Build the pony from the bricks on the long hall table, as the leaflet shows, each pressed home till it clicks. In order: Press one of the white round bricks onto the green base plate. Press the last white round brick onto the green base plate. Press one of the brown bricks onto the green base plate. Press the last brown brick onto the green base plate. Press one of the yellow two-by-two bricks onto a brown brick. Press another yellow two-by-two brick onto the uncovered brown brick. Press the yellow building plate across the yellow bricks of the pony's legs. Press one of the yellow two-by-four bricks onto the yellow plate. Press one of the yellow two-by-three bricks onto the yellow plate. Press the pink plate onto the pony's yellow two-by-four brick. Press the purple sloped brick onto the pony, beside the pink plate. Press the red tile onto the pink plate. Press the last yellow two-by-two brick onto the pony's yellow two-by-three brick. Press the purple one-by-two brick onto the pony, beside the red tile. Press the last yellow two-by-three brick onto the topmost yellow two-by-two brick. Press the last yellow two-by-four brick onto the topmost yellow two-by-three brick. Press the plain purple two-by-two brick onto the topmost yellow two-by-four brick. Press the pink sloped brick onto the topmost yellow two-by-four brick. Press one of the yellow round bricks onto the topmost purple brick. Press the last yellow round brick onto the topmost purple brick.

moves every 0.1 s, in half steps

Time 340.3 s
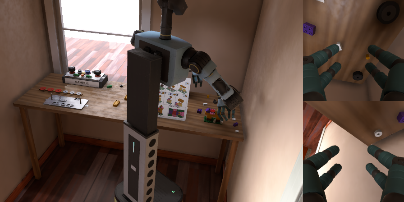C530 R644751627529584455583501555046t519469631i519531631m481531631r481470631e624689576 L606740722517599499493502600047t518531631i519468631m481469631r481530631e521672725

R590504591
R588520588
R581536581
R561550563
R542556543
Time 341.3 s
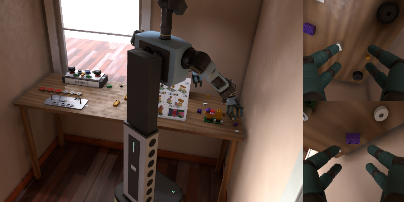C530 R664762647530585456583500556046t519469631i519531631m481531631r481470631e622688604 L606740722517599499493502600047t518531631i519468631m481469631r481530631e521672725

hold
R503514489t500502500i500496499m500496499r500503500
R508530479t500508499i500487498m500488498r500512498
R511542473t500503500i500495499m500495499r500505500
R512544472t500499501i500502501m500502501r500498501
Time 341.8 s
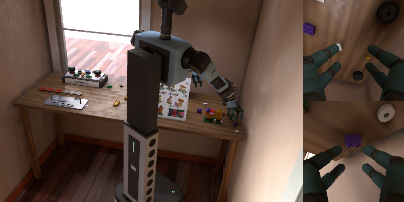C530 R666767644530585456583500556034t519474630i519524630m481524630r481476630e621689604 L606740722517599499493502600047t518531631i519468631m481469631r481530631e521672725

R511538476t500497501
R508528482i500504501
R503518489m500502500r500498500
R502510493
hold
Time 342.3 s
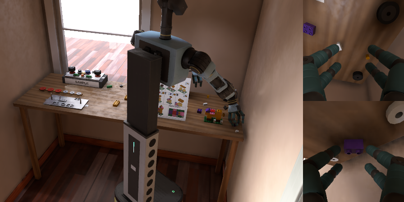C530 R668772641530585456583500556041t519471631i519529631m481529631r481471631e620690605 L606740722517599499493502600047t518531631i519468631m481469631r481530631e521672725

hold
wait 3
Rt500512500i500488500m500488500r500512500
hold
R497498497t500512500i500488500m500488500r500512500
Rt500505497i500490496m500493497r500508497
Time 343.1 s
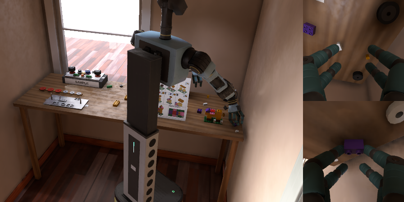C530 R668772641530585456583500556027t519479632i519523633m481517631r481483631e620690605 L606740722517599499493502600047t518531631i519468631m481469631r481530631e521672725

Rt500517491i500471486m500477488r500523488
Rt500527485i500457473m500465477r500535477
Rt500530484i500456471m500468478r500532477
Ri500456470m500475482r500525482
hold
Ri500455469
hold
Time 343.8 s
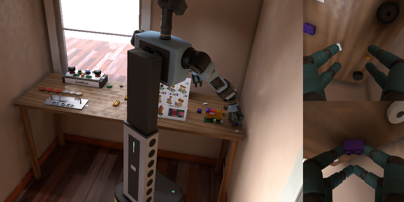C530 R668772641530585456583500556024t519480630i519521631m481505625r481495625e620690605 L606740722517599499493502600047t518531631i519468631m481469631r481530631e521672725

hold
R499478499
R496456498500496500500e521490472
R486430502500484500500e531486449
R473410506500470500500
R450398517500454500500
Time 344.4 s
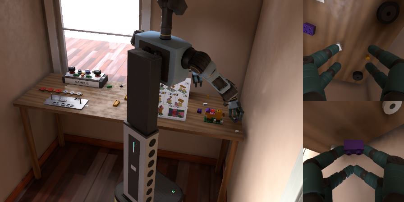C530 R667765642532585458580499560024t519480630i519521631m481505625r481495625e624688597 L606740722517599499493503600047t518531631i519468631m481469631r481530631e521673725

R428394523500442500500
R406406531499434501500
R390422537497430500500
R380444544497432500500
R378468548497438500500
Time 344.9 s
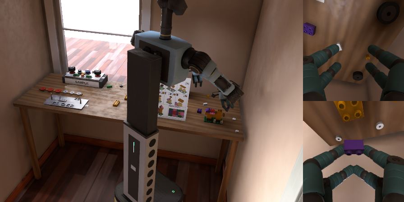C530 R649745649548585477544499590024t519480630i519521631m481505625r481495625e628686586 L606740722517599499493502600047t518531631i519468631m481469631r481530631e521673725

R398502540499452501500
R425528529499466501500
R457532515
R479520506500490500500
hold
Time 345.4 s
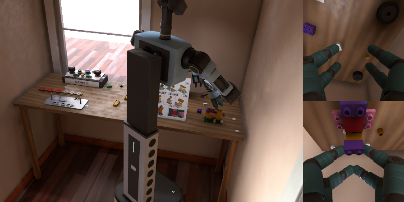C530 R635748655552584488522500598024t519480630i519521631m481505625r481495625e625689589 L606740722517599499493502600047t518531631i519468631m481469631r481530631e521673725

hold
hold
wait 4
R499502499501500499500
R499504499503498497500
R499508499504496496500
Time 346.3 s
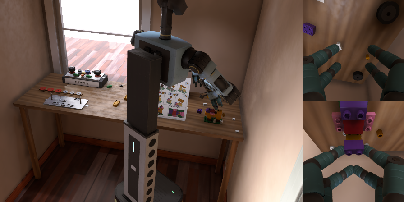C530 R634748655553584489521499598024t519480630i519521631m481505625r481495625e625689588 L606740722517599499493502600047t518531631i519468631m481469631r481530631e521673725

R499508499t499528486i500455468
R499510499
R499510499
R499508499
R501504499
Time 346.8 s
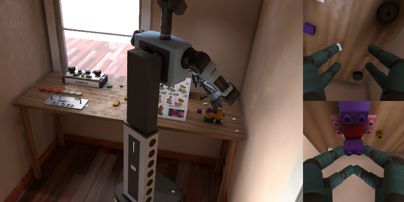C530 R635750655554584491519498598024t518480630i519521631m481505625r481495625e624689588 L606740722517599499493502600047t518531631i519468631m481469631r481530631e521673725

hold
hold
R500502497
R500506497
R499510499
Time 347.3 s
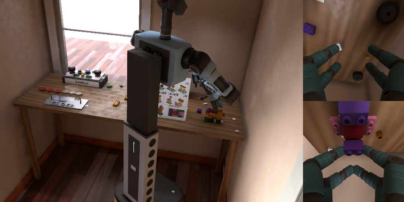C530 R635751655554584491519498598024t518480630i519521631m481505625r481495625e624689587 L606740722517599499493502600047t518531631i519468631m481469631r481530631e521673725

R499512499
R497510500
hold
hold
R499500499
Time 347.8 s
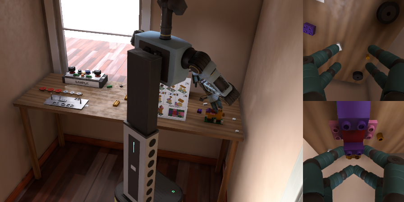C530 R635753655554584491519498598024t518480630i519521631m481505625r481495625e624690588 L606740722517599499493502600047t518531631i519468631m481469631r481530631e521673725

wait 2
R499504499
R499508499
R499510499e501498507
R499512499
R500512497t501528487i499455467
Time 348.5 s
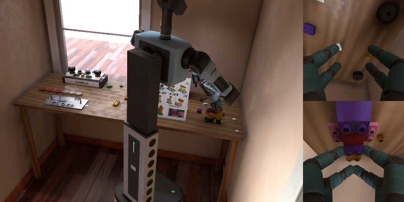C530 R635754655554584491519498598024t518480630i519521631m481505625r481495625e624690588 L606740722517599499493502600047t518531631i519468631m481469631r481530631e521672725

R500512497
R500510497
hold
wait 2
R499506499t500515495i499474488m500487492r500513492 Lt500508500i500493500m500492500r500509500
Rt500501500i500500501m500501500r500501500
